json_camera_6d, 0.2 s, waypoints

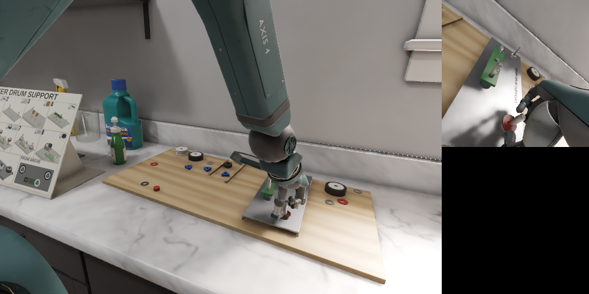R 153 155 546, -3 94 34, 74 -21 64, 21, tips 16 21 107, 17 72 108, 6 44 74. Base. Camera 362, 3 -94 -34
{"arm": {"position": [0.153, 0.155, 0.546], "rotation": [-0.669, -0.269, 0.693, 0.743, -0.208, 0.636], "gripper": 0.021, "thumb": [0.016, 0.021, 0.107], "index": [0.017, 0.072, 0.108], "middle": [0.006, 0.044, 0.074]}, "base": [0.000, 0.000, 0.000]}

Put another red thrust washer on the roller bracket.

{"arm": {"position": [0.154, 0.133, 0.538], "rotation": [-0.669, -0.270, 0.692, 0.743, -0.208, 0.637], "gripper": 0.022, "thumb": [0.016, 0.020, 0.107], "index": [0.017, 0.073, 0.108], "middle": [0.006, 0.044, 0.074]}, "base": [0.000, 0.000, 0.000]}
